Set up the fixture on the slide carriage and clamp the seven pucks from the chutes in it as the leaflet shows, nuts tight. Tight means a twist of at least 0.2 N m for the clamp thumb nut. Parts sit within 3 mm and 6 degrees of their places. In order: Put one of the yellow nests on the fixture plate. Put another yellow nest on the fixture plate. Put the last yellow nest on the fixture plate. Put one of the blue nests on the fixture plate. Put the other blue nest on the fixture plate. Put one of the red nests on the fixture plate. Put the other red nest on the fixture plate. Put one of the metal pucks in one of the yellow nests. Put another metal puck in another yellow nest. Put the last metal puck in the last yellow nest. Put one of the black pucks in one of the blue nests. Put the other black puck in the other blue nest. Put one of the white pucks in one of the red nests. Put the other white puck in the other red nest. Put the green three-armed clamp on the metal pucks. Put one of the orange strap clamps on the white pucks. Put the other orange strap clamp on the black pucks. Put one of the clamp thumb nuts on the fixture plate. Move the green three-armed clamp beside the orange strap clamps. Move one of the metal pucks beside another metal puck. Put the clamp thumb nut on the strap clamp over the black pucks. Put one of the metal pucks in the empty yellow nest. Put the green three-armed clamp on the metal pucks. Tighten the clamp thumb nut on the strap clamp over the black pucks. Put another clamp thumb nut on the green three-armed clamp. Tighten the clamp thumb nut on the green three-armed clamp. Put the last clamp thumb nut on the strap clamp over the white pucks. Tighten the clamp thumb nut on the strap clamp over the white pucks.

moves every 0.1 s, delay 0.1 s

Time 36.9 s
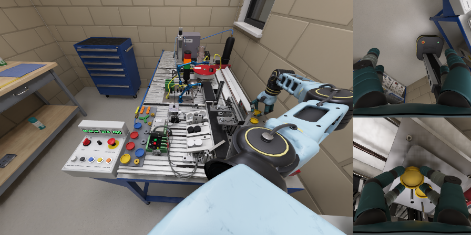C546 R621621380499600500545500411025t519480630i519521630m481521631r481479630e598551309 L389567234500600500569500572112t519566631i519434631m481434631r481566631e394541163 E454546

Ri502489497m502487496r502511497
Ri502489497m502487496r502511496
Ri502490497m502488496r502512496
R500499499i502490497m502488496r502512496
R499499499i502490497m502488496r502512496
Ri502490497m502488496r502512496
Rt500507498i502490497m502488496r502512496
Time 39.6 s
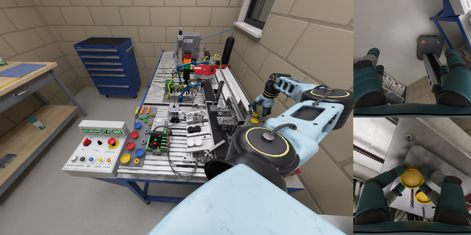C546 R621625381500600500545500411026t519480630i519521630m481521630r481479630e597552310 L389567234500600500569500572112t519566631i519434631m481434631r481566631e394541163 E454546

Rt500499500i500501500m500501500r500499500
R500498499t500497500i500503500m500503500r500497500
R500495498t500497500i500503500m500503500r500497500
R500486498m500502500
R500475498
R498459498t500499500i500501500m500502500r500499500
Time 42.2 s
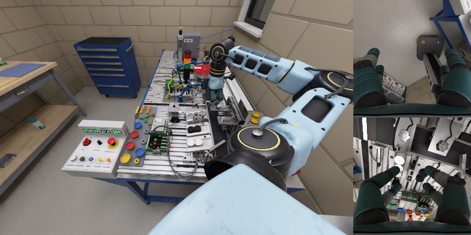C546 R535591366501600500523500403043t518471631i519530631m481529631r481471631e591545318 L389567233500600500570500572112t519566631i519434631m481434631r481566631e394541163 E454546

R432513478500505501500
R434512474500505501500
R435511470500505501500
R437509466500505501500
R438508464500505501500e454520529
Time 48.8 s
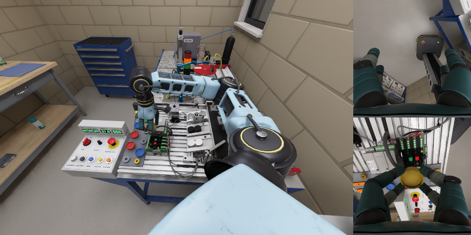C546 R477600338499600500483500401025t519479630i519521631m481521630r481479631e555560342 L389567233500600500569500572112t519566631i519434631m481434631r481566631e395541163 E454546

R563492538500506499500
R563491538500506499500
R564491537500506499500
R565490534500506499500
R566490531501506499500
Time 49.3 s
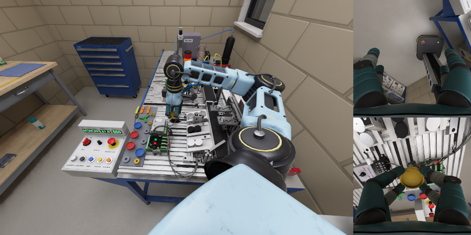C546 R503597354499600499474499403025t519479630i519521631m481521630r481479631e578553332 L389567233500600500569500572112t519566631i519434631m481434631r481566631e395541163 E454546

R567488527501506499500
R567487524501506499500e533485467
R569486520500506499500i501482493m501483494r501518493e530488466
R570485516500506499500
R570484511500506499500
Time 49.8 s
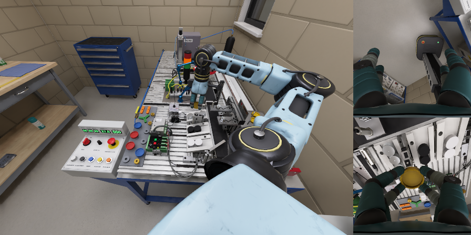C546 R531592366499600500466500406025t519479630i519521631m481521630r481479631e592547318 L389566233500600500569500572112t519566631i519434631m481434631r481566631e394541163 E454546

R571484508500506499500
R571484506500506499500
R571484506500506499500e514496472
R571485507500506499500
R571488509500506499500
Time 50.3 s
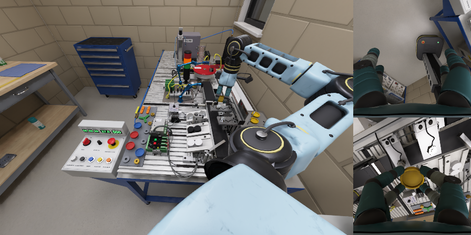C546 R560585370499600500458499409025t519479630i519521631m481521630r481479630e600543304 L389567233500600500569500572112t519566631i519434631m481434631r481566631e394541163 E454546

R570491513500506499500t499511497i501482493m501483494r501517494
R570494515501506499500
R570498518501506499500
R568504519501507499500e497503509
R561519518500506499500
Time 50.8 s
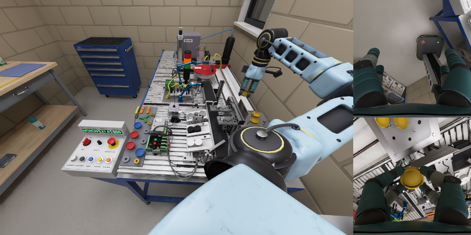C546 R590582376499600500450499413025t518479630i519521631m481521630r481479630e600542303 L389566234500600500569500572112t519566631i519434631m481434631r481566631e394541163 E454546

R550536515
R533553509500503498500
R518563505i501482493m501483494r501517493
R508566501i501482493m501483494r501517493
R502565499i501482493m501483494r501517493e500512502
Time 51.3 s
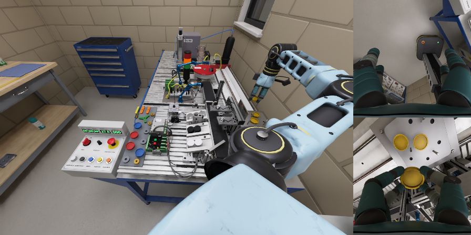C546 R606601381499600499446498416025t518479630i519521631m481521630r481479630e599546306 L389567233500600500570500572112t519566631i519434631m481434631r481566631e394541163 E454546

R500554499i501482493m501483494r501517494e499511503
R499541499i501482493m501483494r501517494e499510503
R500523499i501482493m501483494r501517494
Ri501482493m501483494r501517494
Ri501482493m501483494r501517494
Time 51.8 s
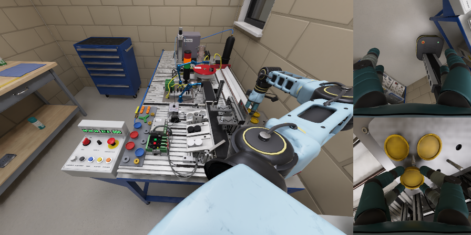C546 R607620381500600499445499416025t518479630i519521631m481521630r481479630e599549307 L389566234500600500570500572112t519566631i519434631m481434631r481566631e394541163 E454546

Rt500507498i501488496m501489497r501511497
Ri501488496m501489497r501511497
Ri501488496m501489497r501511497
Ri501487496m501488497r501512497
Ri501487496m502488496r501512496
R499499498i502487496m502488496r502512496
R498499498i502487496m502488496r502512496
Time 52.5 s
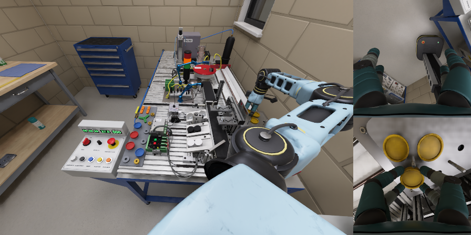C546 R607620381500600500445499416026t519479630i519521631m481522631r481478631e599549307 L389566234500600500569500572112t519566631i519434631m481434631r481566631e394541163 E454546

Ri502487496m502488496r502512496
Ri502487496m502488496r502512496
Ri502487496m502488496r502512496
Ri502487496m502488497r502512496
Ri502487496m502488497r502512496
R500500498
R500502498
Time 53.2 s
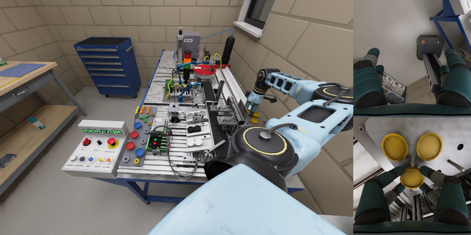C546 R606620381500600500446499416026t519479630i519521631m481522631r481478630e599549307 L389566234500600500570500572112t519566631i519434631m481434631r481566631e394541163 E454546

R500504498
R500505498
R500505498
R500505498
R500505499
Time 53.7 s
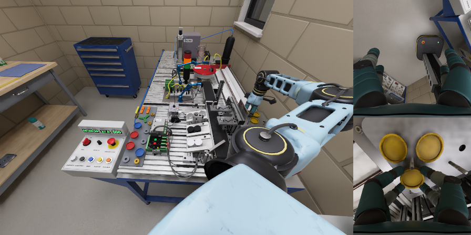C546 R606622381500600499445499416026t519479630i519521631m481522631r481478630e599550307 L389566234500600500570500572112t519566631i519434631m481434631r481566631e394541163 E454546

R500505499
R500505499
R500506498
hold
R500502499
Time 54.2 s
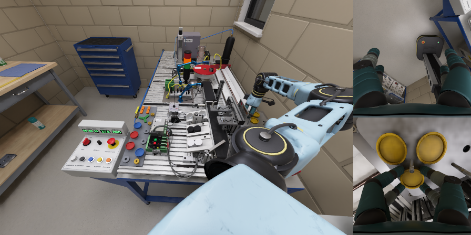C546 R606625381500600500446499416026t519479630i519521631m481522631r481478630e599550308 L389566234500600500569500572112t519566631i519434631m481434631r481566631e394541163 E454546

R500499499t500508498i500486496m500487496r500513496
hold
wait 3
R500498499t500505499i500492498m500492498r500508498
R500497499t500501500i500499500m500499500r500501500
Rt500498500i500502500m500502500r500498500
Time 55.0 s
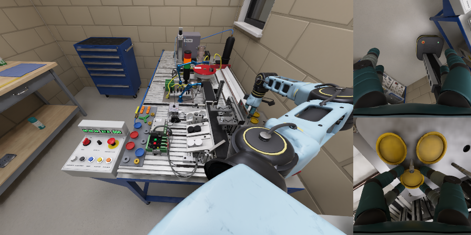C546 R606625381500600499445499416027t519479631i519521631m481522631r481478631e599550308 L389566234500600500569500572112t519566631i519434631m481434631r481566631e394541163 E454546

R501495498t500496500i500504500m500504500r500496500
R500486498
R500475498
R500459498t500499500i500502500m500502500
R500446499t500499500
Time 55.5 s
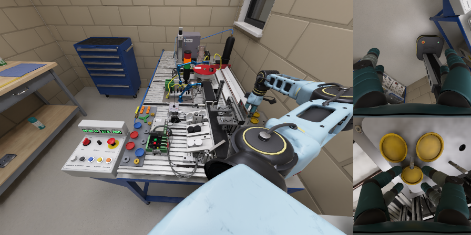C546 R606619381500600500446500416035t519475631i519525631m481526631r481474631e599548306 L389566234500600500569500572112t519566631i519434631m481434631r481566631e394541163 E454546

R499435499r500499500e501491496
R497431498t499496500i500503500m500503500r500497500e500492497
R490431495i500503500
R479436492500499500500
R463452487500497500500
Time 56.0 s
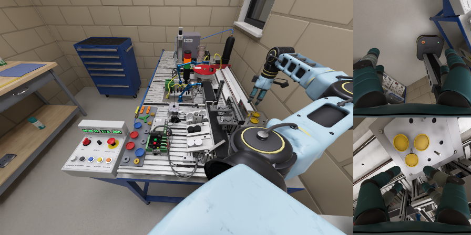C546 R604592381500600500446500416041t518471631i519528631m481529631r481472631e600544304 L389566234500600500570500572112t519566631i519434631m481434631r481566631e394541163 E454546

R448469482499495500500
R438485479499494500500e503499492
R433495479499493501500e502502496
R431502480499493501500e500504502
R430506482499493501500
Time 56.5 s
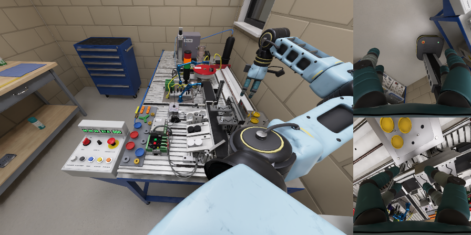C546 R581582374501600500452501412043t518470631i519529631m481529631r481471631e601542302 L389566234500600500569500572112t519566631i519434631m481434631r481566631e394541163 E454546

R429509485499493501500
R429511488499493502500
R429514490499494502500
R429515491500494502500
R430516490500494501500
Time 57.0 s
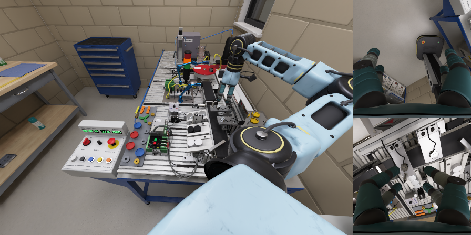C546 R552587369501600500461500408043t518470631i519529631m481529631r481471631e597544310 L389567234500600500570500572112t519566631i519434631m481434631r481566631e394541163 E454546

R430516488500493501500
R430515485500493501500
R431515481500493501500
R432514477500493501500
R433513473500493502500
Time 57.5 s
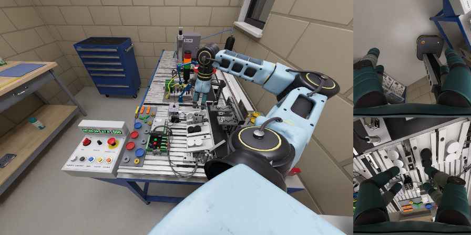C546 R523593363501600500470500405043t518470631i519529631m481529631r481471631e586549325 L389567233500600500570500572112t519566631i519434631m481434631r481566631e394541163 E454546

R435511468500493502500
R437510465500494501500
R439510462500494501500e455518528
R440510461499494501500e449515526
R440509460499493501500e445515523
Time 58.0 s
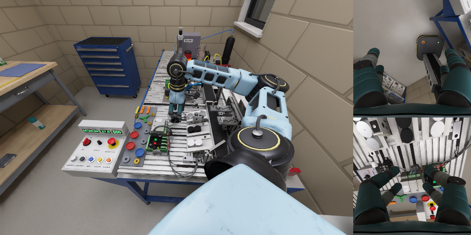C546 R496598350501600500479500402043t518470631i519529631m481529631r481471631e568557338 L389567233500600500570500572112t519566631i519434631m481434631r481566631e395541163 E454546

R441509461500493501500
R441509461500493501500
R441510460500493501500
R441512461500493501500
R444518462500494501500
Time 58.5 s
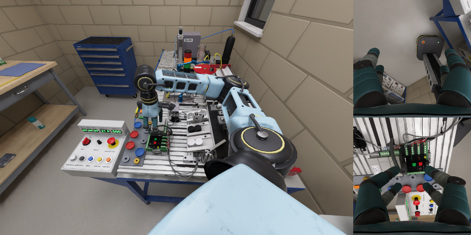C546 R471601334501600500489500401043t518470631i519529631m481529631r481471631e542562344 L389566233500600500570500572112t519566631i519434631m481434631r481566631e395541163 E454546

R453530468500495501500
R465541475
R480542485500498501500
R492536493
R498523498
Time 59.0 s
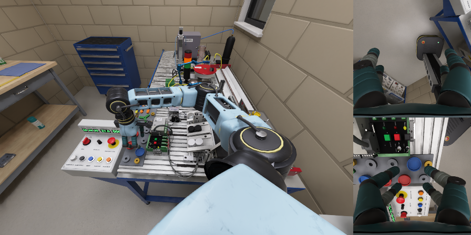C546 R454615323501600500494500400043t518470631i519529631m481529631r481471631e527569342 L389566233500600500570500572112t519566631i519434631m481434631r481566631e395541163 E454546

hold
hold
hold
hold
hold
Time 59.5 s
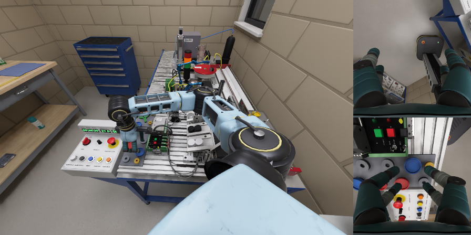C546 R454619323500600500495500400043t518470631i519529631m481529631r481471631e527570342 L389566233500600500569500572112t519566631i519434631m481434631r481566631e395541163 E454546

hold
R502500500
R503500500
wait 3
R502507499
R502516498
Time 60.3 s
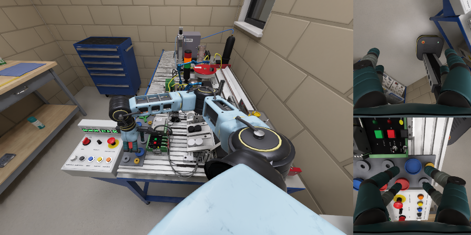C546 R454620323500600500495500400043t518470631i519529631m481529631r481471631e528571342 L389566233500600500570500572112t519566631i519434631m481434631r481566631e395541163 E454546

R502526498
R501531498
R501530499
R501525499
R502516499
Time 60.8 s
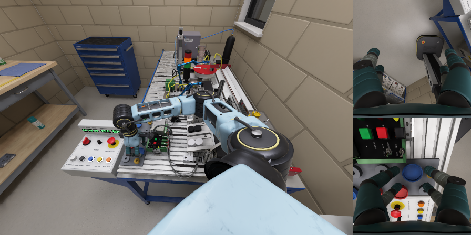C546 R454631322501600500495500400043t518470631i519529631m481529631r481471631e528575341 L389566233500600500570500572112t519566631i519434631m481434631r481566631e395541163 E454546

hold
hold
Rt500505500i500494500m500494500r500505500
Rt500511500i500488500m500488500r500511500
Rt500511500i500488500m500488500r500512500
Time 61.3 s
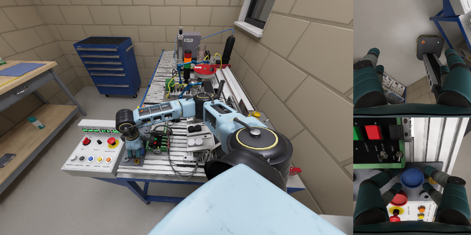C546 R455634322500600500495500400038t518473631i519527631m481527631r481473631e529576340 L389566233500600500570500572112t519566631i519434631m481434631r481566631e395541163 E454546

Rt500501500i500498500m500498500r500502500
Rt500503498i500492497m500492497r500507497
Rt500508497i500485494m500484494r500515495
Rt500512496i500481493m500481493r500519493
Ri500483493
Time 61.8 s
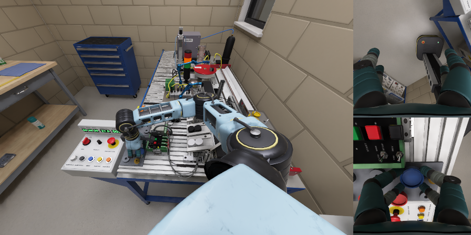C546 R455634322500600500495500400027t518478630i519521631m481521631r481478631e529576340 L389566233500600500569500572112t519566631i519434631m481434631r481566631e395541163 E454546

Rt500510497m500483494
hold
Ri500484494
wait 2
R501489500
R501477500
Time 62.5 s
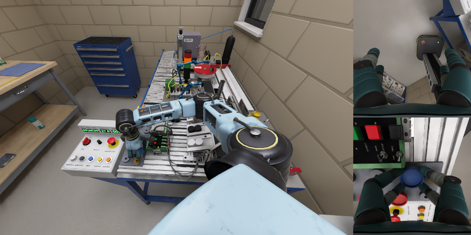C546 R455633322500600500495500400026t519478630i519520630m481521631r481478631e529576341 L389566233500600500570500572112t519566631i519434631m481434631r481566631e395541163 E454546

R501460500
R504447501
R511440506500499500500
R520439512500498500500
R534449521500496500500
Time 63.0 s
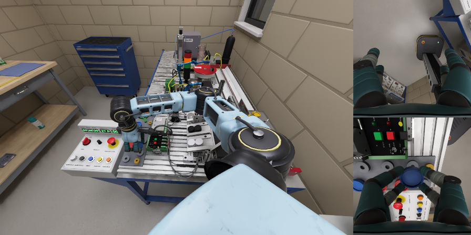C546 R456615323500600500495500400026t519478630i519520630m481521631r481478631e531568343 L389566233500600500570500572112t519566631i519434631m481434631r481566631e395541163 E454546

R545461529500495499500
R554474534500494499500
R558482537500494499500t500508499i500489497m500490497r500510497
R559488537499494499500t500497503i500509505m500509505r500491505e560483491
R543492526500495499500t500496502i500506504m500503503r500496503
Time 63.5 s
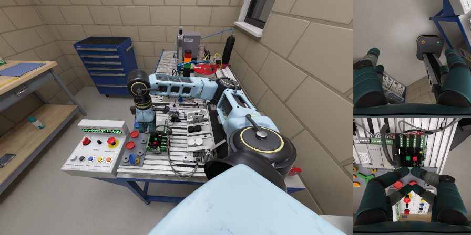C546 R475601336499600500503500400000t518490628i519504625m481506626r481493626e553561343 L389566233500600500570500572112t519566631i519434631m481434631r481566631e395541163 E454546

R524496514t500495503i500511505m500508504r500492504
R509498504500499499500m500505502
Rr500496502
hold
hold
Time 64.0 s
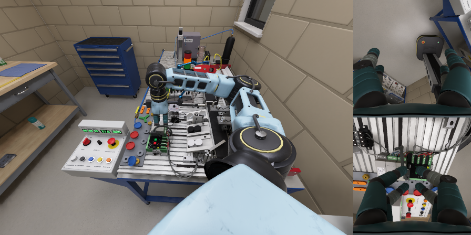C546 R484600341500600499506499400015t518484631i519515631m481514631r481485631e559560342 L389567233500600500569500572112t519566631i519434631m481434631r481566631e395541163 E454546

R494502493502500498500t500498500i500503500m500503500r500497500
R485506486503499496500t500489500i500511500m500512500r500489500
R474510477505499493500r500489500
R465514471507499491500e444507508
R460515466508498490500e436498506
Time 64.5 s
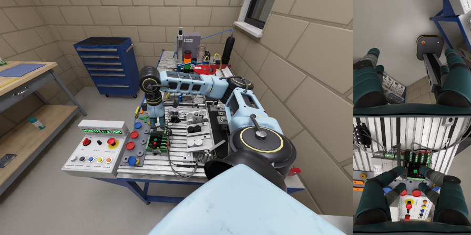C546 R478603337506600503507503400033t518475631i519524631m481524631r481476631e546562344 L389566233500600500569500572112t519566631i519434631m481434631r481566631e394541163 E454546

R458516465508498490500e432486502
R459516464509498489500e429479496
R460516464509498489500e427474489
R460516464509498490500e426472480 Le499501501
R459516465509498490500e428471472
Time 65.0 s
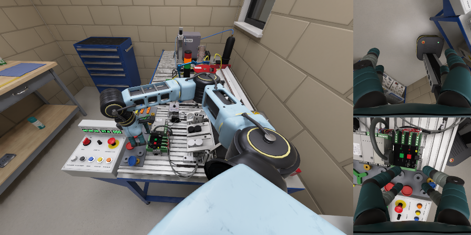C546 R461610322522596516511513402037t518473631i519526631m481527631r481474631e516554341 L389566233500600500570500572112t519566631i519434631m481434631r481566631e395541163 E454546

R459516466508499490500e428479463
R461518467508499490500e432487456
R467525471508498491500e444497456
R476532478507498493500
R489534489504498496500
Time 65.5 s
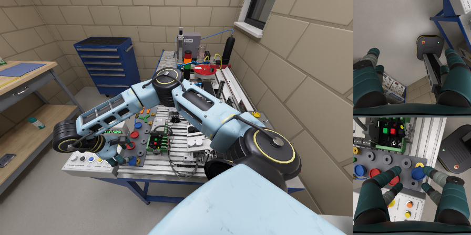C546 R445618309537589528516524404037t518473631i519526631m481527631r481473631e490549325 L390566233500600500570500572112t519566631i519434631m481434631r481566631e395541163 E454546

R500529498502499498500
R505519502
hold
hold
hold
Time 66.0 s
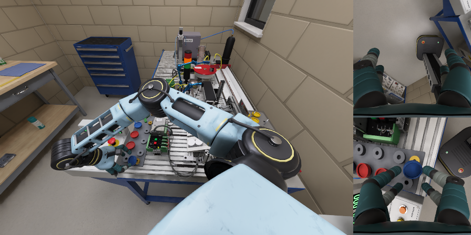C546 R444627308539587531518526405037t518473631i519526631m481527631r481473631e487553322 L390566233500600500570500572112t519566631i519434631m481434631r481566631e395541163 E454546

hold
hold
R504503500503500500500
R505506501507500499500
R507509501508500498500
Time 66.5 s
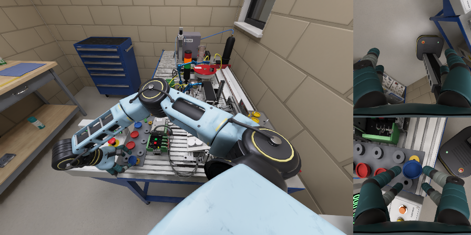C546 R444628308539586533518528406037t518473631i519526631m481527631r481473631e487554321 L390566233500600500569500572112t519566631i519434631m481434631r481566631e395541163 E454546

R507510502507500498500
R506508502
hold
hold
hold
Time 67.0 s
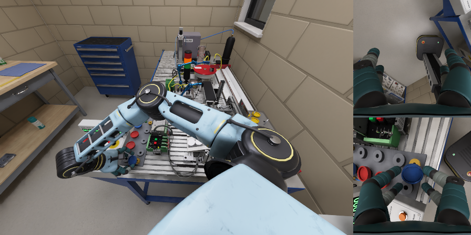C546 R446631309541582539518534408037t518473631i519526631m481527631r481473631e486555320 L390566233500600500569500572112t519566631i519434631m481434631r481566631e395541163 E454546

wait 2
R502501500
R502502501
R503503502
R503504502
R504504502
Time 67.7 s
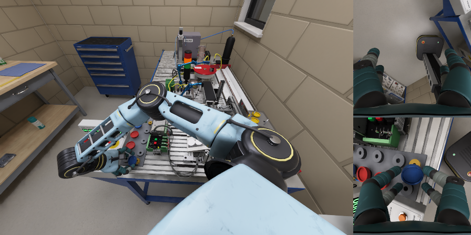C546 R446632310541583539518534408037t518473631i519526631m481527631r481473631e486555320 L390566233500600500569500572112t519566631i519434631m481434631r481566631e395541163 E454546

R504504502
R504504502
R504504502
hold
hold
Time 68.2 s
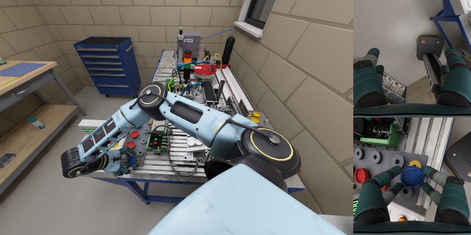C546 R447634310541583539518534408037t518473631i519526631m481527631r481473631e486556321 L390566233500600500570500572112t519566631i519434631m481434631r481566631e395541163 E454546

hold
hold
Rt500511500i500489500m500489500r500511500
Rt500504499i500495499m500495499r500505499
Rt500504500i500497500m500497500r500503500
Rt500504498i500494498m500494498r500505498
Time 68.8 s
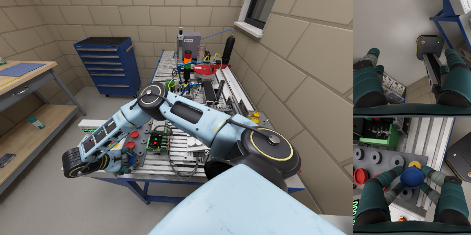C546 R447634310541583539518534408030t518477631i519523631m481523631r481477631e486556321 L390566233500600500569500572112t519566631i519434631m481434631r481566631e395541163 E454546

Rt500509497i500486496m500487496r500513496
Rt500514495i500479492m500479493r500520493
hold
Ri500480493
Rt500509498i500483495m500485495r500515495
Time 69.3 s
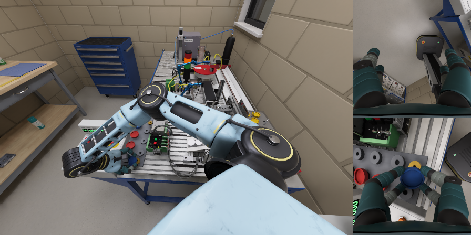C546 R447634310541583539518534408025t519480630i519522630m481521631r481479630e486556321 L390566233500600500570500572112t519566631i519434631m481434631r481566631e395541164 E454546

Rt499507498i500487496m500488496r500512496
hold
Ri500486496
R501498500
R497491497
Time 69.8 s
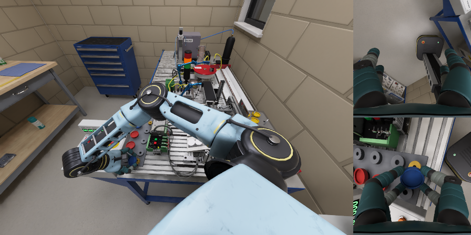C546 R447634310541583539518534408026t519480630i519522631m481521631r481479630e486556321 L390566233500600500570500572112t519566631i519434631m481434631r481566631e395541164 E454546

R493482493499500501500
R492473491497500504500
R493468492494500507500
R496467495489500511500
R499467499486501514500t500509497i500484494m500485495r500514495
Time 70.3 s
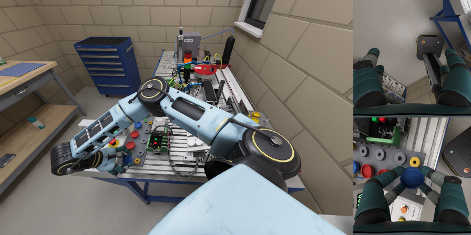C546 R444624308535587534516530406026t519480630i519522631m481521631r481479630e489550324 L390566233500600500570500572112t519566631i519434631m481434631r481566631e395541164 E454546

R502468501484501516500t500510497i500482494m500483494r500516495
R503468502484501517500t500511497i500480493m500481494r500518494
R503469502484500517500
R502469501484500517500m500482494
R502472501485500515500
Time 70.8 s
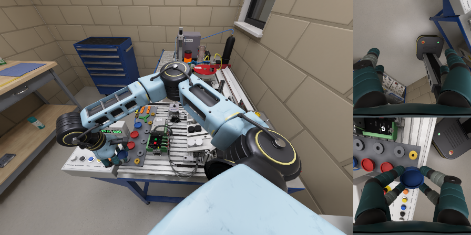C546 R444611307512599512511511401025t519480631i519521631m481520631r481479631e504545335 L389566233500600500569500572112t519566631i519434631m481434631r481566631e395541163 E454546

R502477502487500513500
R502485501491500508500
Rt499510497i501484494m501486495r501515495
Rt499508498i501487496m501489496r501512496
R501499500i501487496m501489496r501512496
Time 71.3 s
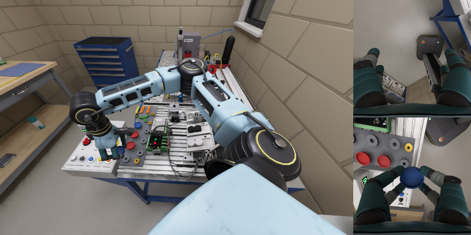C546 R443605307500600500511500401026t519479631i519521631m481520631r481479631e512545339 L389566233500600500569500572112t519566631i519434631m481434631r481566631e395541163 E454546

Ri501487496m501489496r501512496
Rm501488496r501513496
R506499503
R514498508
R525496517500498500500
R537494526500497500500
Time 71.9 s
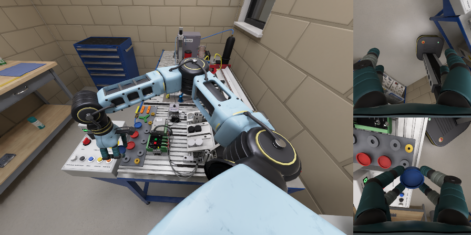C546 R446605309501600500510500401026t519479631i519521631m481521630r481479631e517545341 L389566233500600500570500572112t519566631i519434631m481434631r481566631e395541163 E454546

R547493534500497500500
R553493538500497500500t499509497i501485494m501486495r501515495e560498509
R556493540500496500500t499511497i501483494m501484495r501516495
R557492540500496499500t499512496i501481493m501483494r501518494
R557492540500496499500i501481493m501483493r501518493
